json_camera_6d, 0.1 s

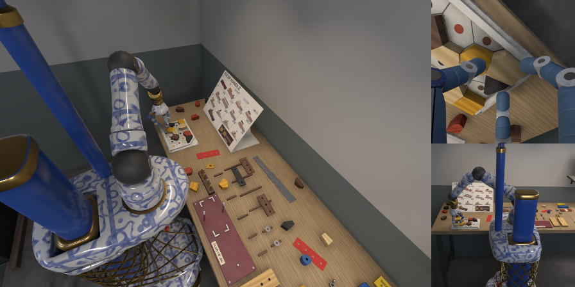R -305 -120 1164, 4 68 73, -60 -57 56, 46, tips 0 -31 147, 27 15 147, -27 16 146. Base. Camera 842, 4 -68 -74
{"arm": {"position": [-0.305, -0.120, 1.164], "rotation": [-0.802, 0.460, -0.381, -0.596, -0.574, 0.562], "gripper": 0.046, "thumb": [0.000, -0.031, 0.147], "index": [0.027, 0.015, 0.147], "middle": [-0.027, 0.016, 0.146]}, "base": [0.000, 0.000, 0.000]}

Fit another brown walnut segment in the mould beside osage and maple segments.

{"arm": {"position": [-0.303, -0.122, 1.162], "rotation": [-0.802, 0.432, -0.412, -0.597, -0.595, 0.539], "gripper": 0.047, "thumb": [0.000, -0.031, 0.147], "index": [0.028, 0.016, 0.147], "middle": [-0.027, 0.015, 0.146]}, "base": [0.000, 0.000, 0.000]}
